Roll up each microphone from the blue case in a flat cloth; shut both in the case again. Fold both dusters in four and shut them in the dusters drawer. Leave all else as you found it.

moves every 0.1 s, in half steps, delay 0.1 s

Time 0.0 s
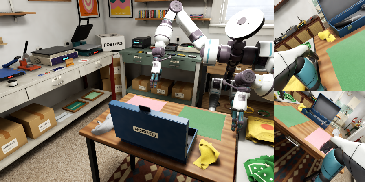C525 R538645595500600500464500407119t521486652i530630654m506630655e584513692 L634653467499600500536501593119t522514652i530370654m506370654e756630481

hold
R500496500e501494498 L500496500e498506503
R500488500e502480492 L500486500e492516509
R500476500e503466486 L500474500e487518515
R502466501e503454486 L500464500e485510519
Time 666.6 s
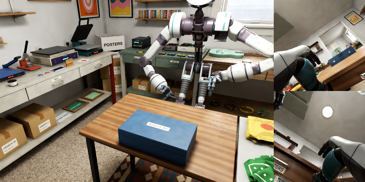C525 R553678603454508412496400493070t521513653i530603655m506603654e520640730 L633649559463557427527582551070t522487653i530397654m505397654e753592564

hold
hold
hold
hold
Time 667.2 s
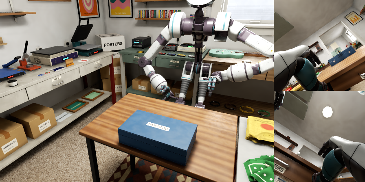C525 R553678603454508412496400493070t521513653i530603655m506603654e520640730 L633649559463557427527582551070t522487653i530397654m505397654e753592564

done
